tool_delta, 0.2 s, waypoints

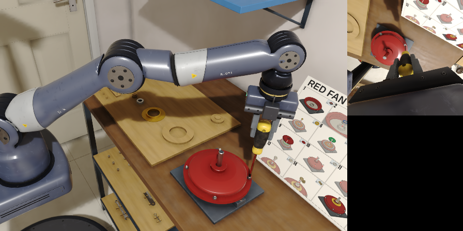R 237 499 572, 0 100 1, 97 0 -24, 31. Base. Camera 715, 2 62 79, 100 -3 0

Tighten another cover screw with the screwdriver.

R500502503501500561490 B500500500
